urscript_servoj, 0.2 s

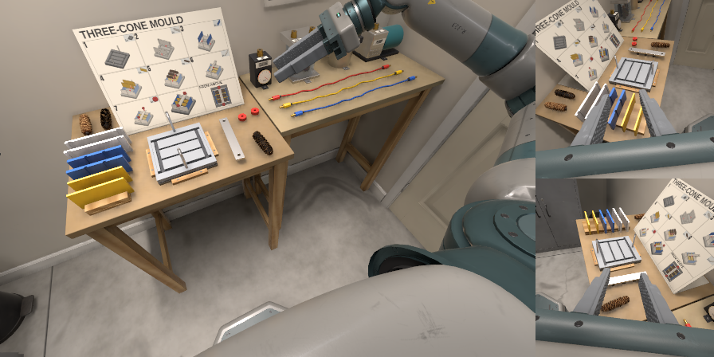R joints 69 73 -51 112 -63 61 -30, 584 -285 246, 34 74 -58, 91 -42 -1, 50. L joints 70 73 -52 112 -63 61 -30, 585 282 247, 35 -74 -58, -91 -42 0, 50. Torso joints 663. Base. Head -25 53. Camera 121 -32 519, 54 -26 -80, -43 -90 0
servoj([1.2039, 1.2683, -0.8917, 1.9469, -1.0934, 1.0631, -0.5288]) # right
rq_move(155) # right
servoj([1.2205, 1.2661, -0.9067, 1.9515, -1.0998, 1.0572, -0.5222]) # left
rq_move(155) # left
set_torso([0.663])
set_base([0.000, 0.000, 0.0000])
set_head([-0.4436, 0.9244])

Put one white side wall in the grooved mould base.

servoj([1.1966, 1.2686, -0.8928, 1.9483, -1.0959, 1.0575, -0.5326]) # right
servoj([1.2124, 1.2684, -0.9105, 1.9553, -1.1023, 1.0478, -0.5271]) # left
set_torso([0.637])
